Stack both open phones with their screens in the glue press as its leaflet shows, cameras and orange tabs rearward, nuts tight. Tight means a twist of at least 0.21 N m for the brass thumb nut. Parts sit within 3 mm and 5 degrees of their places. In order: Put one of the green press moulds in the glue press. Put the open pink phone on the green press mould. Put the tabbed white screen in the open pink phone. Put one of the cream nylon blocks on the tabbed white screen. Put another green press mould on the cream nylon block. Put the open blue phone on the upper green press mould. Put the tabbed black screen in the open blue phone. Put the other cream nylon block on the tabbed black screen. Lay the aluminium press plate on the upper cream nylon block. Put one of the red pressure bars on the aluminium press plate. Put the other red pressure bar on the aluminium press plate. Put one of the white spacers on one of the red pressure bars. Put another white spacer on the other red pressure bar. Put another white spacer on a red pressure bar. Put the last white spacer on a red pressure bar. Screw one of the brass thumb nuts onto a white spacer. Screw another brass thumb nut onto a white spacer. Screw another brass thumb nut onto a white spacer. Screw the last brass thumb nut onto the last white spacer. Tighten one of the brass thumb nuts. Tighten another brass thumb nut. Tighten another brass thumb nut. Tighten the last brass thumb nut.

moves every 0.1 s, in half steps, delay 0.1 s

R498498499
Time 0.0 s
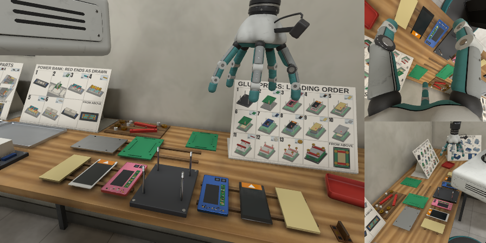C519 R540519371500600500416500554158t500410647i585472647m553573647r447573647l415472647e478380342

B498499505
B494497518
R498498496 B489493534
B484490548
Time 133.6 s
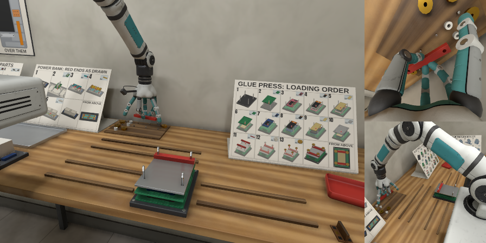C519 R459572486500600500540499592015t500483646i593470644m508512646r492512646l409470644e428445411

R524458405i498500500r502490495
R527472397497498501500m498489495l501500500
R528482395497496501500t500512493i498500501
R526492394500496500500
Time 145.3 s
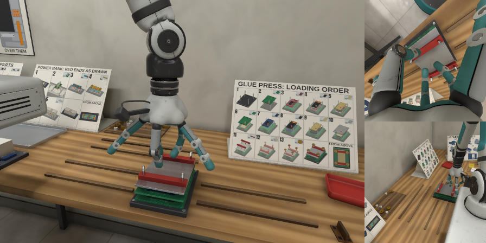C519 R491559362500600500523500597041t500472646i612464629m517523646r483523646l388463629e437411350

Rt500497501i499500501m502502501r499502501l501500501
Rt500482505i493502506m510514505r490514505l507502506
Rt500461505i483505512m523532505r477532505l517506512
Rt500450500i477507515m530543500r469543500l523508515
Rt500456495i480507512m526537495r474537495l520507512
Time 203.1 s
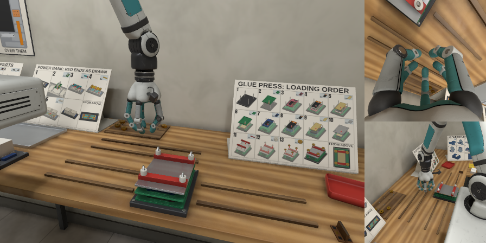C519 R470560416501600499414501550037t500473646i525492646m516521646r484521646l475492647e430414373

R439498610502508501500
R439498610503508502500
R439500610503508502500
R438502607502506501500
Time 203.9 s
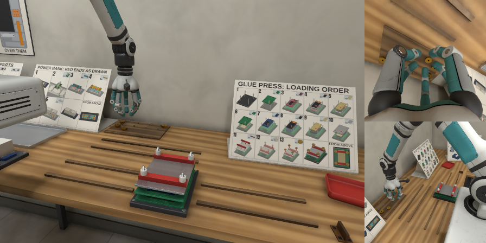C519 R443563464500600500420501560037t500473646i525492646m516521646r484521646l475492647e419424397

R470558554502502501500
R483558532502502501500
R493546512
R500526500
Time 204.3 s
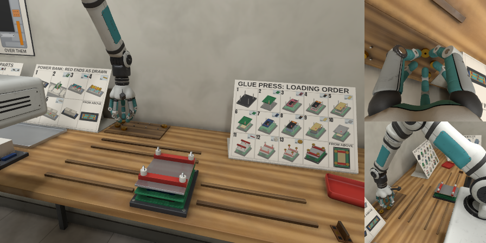C519 R437575474500600499421501562037t500473646i525492646m516521646r484521646l475492647e417436408

hold
hold
hold
R501498498
hold
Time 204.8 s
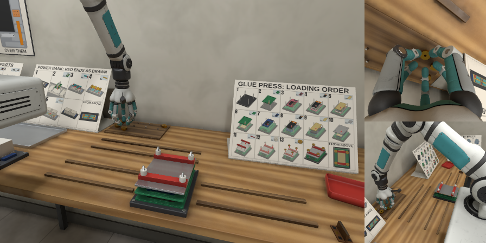C519 R437577475500600500421500562037t500473646i525492646m516521646r484521646l475492647e418438410

hold
R502498497
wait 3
R501506498500508500500
R501512498500514500500
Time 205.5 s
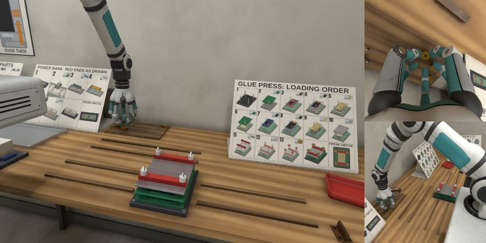C519 R437577474500600500421500562037t500473646i525492646m516521646r484521646l475492647e418438410

R499514497500514500500
R499514497500512500500
R500514496
R501514498
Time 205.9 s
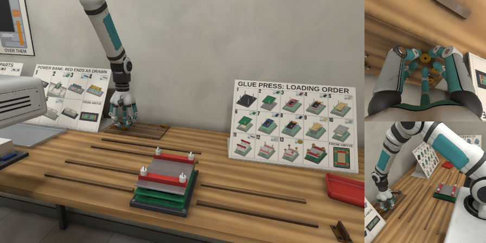C519 R437581474500600500428500569037t500473646i525492646m516521646r484521646l475492647e418440411

R501512498
R501510498
R501508498
R501504498
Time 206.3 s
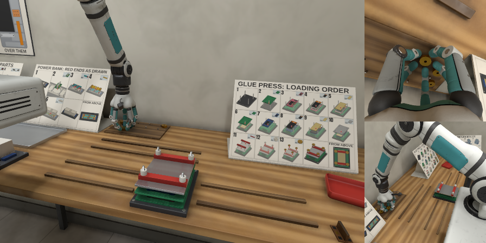C519 R437584474500600500428500570037t500473646i525492646m516521646r484521646l475492647e419442412

hold
Rt500501500i499501500m499499500r501499500l502501499
Rt500504500i496502500m497497500r503497500l505502499
Rr503496500l505501500
Rt500504500i496501500m497496500r503496500l504501500
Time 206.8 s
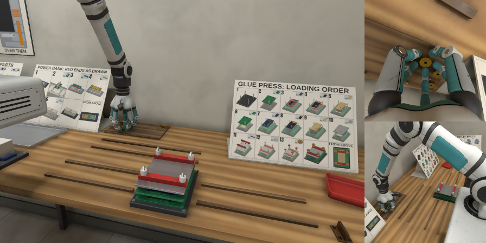C519 R437584474500600500428500570035t500474646i525492646m515520646r485521646l476493646e419442413

Rt500501500i499500500m500499500r500499500l501500500
Rt500508496i488504494m493490494r507490494l512504494
Rt500519489i474508483m484478483r516478483l526508483
Rt500528482i464512471m478470471r522469471l535511471
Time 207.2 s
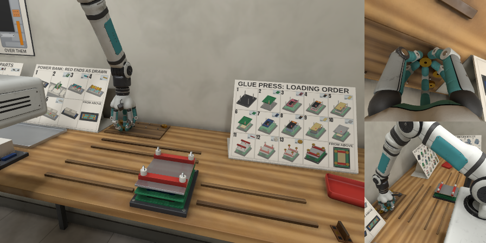C519 R437584474500600500428500570025t500479646i520494646m512516646r488516646l481494646e419442412

Rt500529480i462513467m477468468r523468467l537512467
R501494498t500528480i464513469m478469469
R499488497t500527481i466513471m480470471r521468469l537511468
R499480497t500526482i467513472m481471472r520469470l536510470
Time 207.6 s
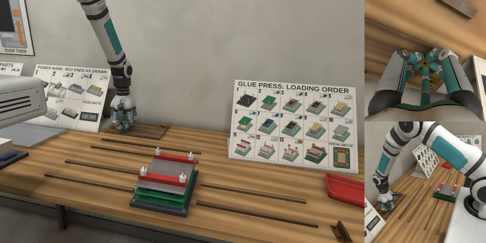C519 R437584474500600500428500570020t500482644i516493644m509514644r490515644l483495644e419442412

R501476498t500525482i468513473m481471473r519469471
R501482498
Rt500525483i469513474m482472474r518469472l535510471
hold
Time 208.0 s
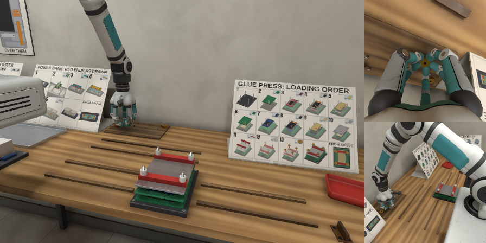C519 R437580474500600500428500570020t500482644i516494644m509514644r490515644l483495645e418440411

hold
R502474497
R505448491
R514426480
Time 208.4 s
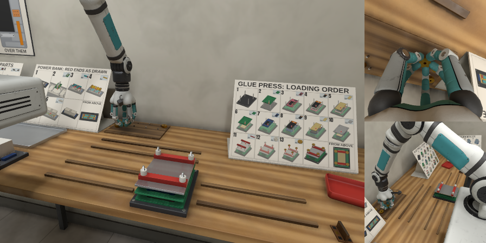C519 R437578474500600500428500570020t500482644i516494644m509514644r490515644l483495645e418438410

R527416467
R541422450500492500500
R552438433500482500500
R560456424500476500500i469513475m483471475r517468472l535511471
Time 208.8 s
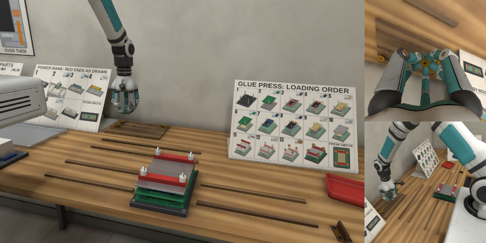C519 R442562467500600500427500568020t500482644i516494644m509514644r490515644l483495645e418426399

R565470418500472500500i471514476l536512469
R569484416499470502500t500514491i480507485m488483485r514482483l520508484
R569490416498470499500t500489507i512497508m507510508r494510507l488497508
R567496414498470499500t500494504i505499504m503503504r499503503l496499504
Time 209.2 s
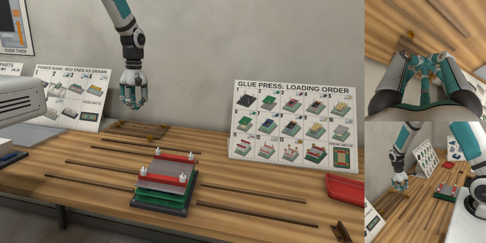C519 R457555450499600501414499551002t500490640i507497639m505506639r495507640l493497639e423419387

R566498413498470499500t500492505i511497506m506509506r494508505l489497506
R567500415498472499500l493498503
R549500438500480500500
R521498473
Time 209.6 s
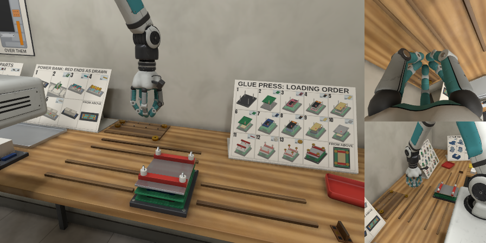C519 R472554431499600500405499531020t500481646i517494645m510514646r490514645l484494646e429416378

R502498497499498497500
R497498501
hold
hold
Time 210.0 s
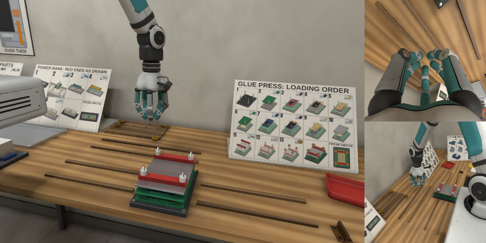C519 R474554428500600500404500527023t500480647i519494646m511516646r488516646l481494646e430415377

R501508510500520500500
R502518524500544500500t500498499i502500500m501501500r499501500l498500500
R502526536500566500500t500495499i505499500m503504500r497504500l495499500
R500532542500580500500t500494500i506498500m504505500r497505500l494498500
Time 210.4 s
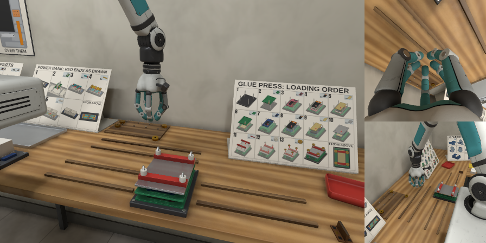C519 R475556430500600500409500542024t500480647i519494646m511516647r488516646l481494646e431417379

R502538548500590500500
R502540550500594500500
R501542549502594501500
R500542547502594501500
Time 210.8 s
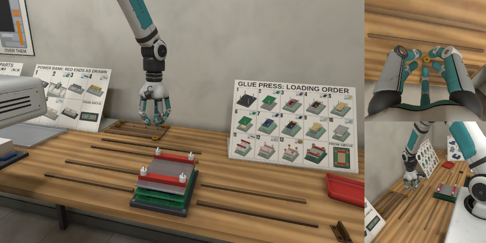C519 R475565441500600499455501589035t500474647i525492646m515521647r485521646l475492646e435425389

R501542540501588498500
R503540534501576498500
R501536526502550501500
R500532516502524501500
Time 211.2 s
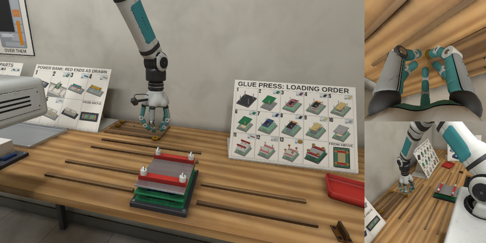C519 R476575451500600500520500598036t500474647i525492646m515521647r485521646l475492646e437434397

R499520506
R500504500
hold
hold
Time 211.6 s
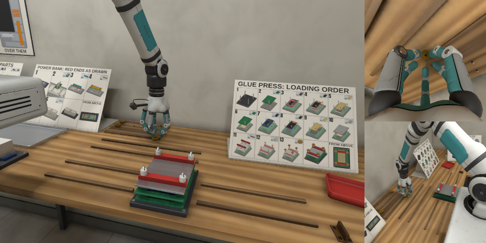C519 R476580453500600500530500595036t500474647i525492646m515521647r485521646l475492646e439438400

hold
hold
R499474497
R502446501
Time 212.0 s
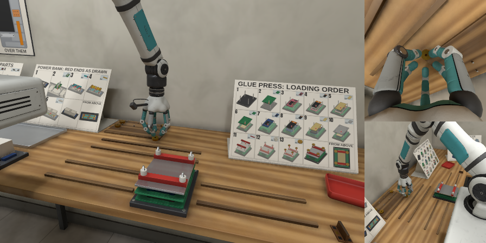C519 R476579453499600500530500595036t500474647i525492646m515521647r485521646l475492646e439438400

R510420506
R523408516
R545426534
R563458547498500499500
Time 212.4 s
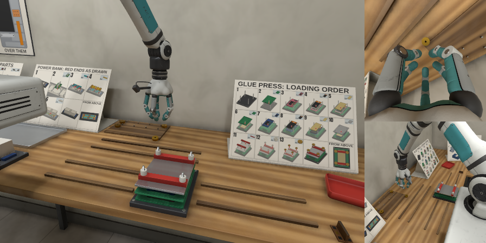C519 R480561456500600501530499595036t500474647i525492646m515521647r485521646l475492646e436431394

R559484542
R543496530
R521498515
hold
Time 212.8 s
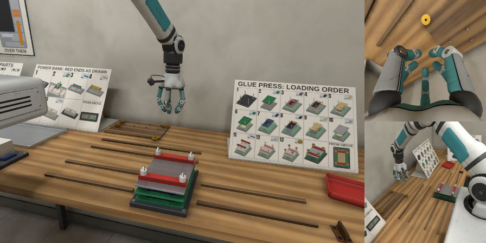C519 R491558465500600499530501595036t500474647i525492646m515521647r485521646l475492646e440437398

hold
hold
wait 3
R498498499
hold
